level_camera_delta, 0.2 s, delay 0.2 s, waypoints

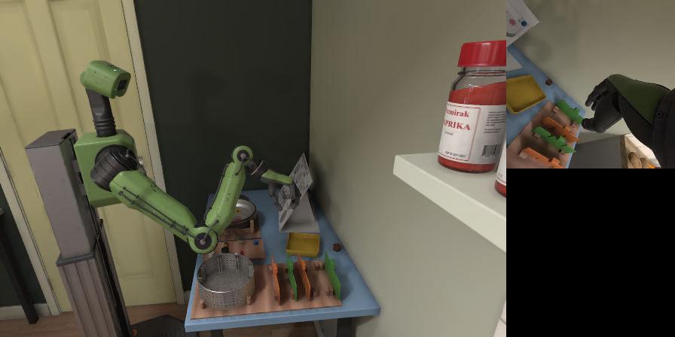R 86 452 843, 17 96 -23, 98 -14 11, 26, tips 15 27 124, 24 68 126, 6 67 125, -10 40 66. Base. Camera 720, -2 35 94, 100 5 0

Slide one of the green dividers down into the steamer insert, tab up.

R506592464497503502500t500501500i500500500m500500500r500500500 B500500500
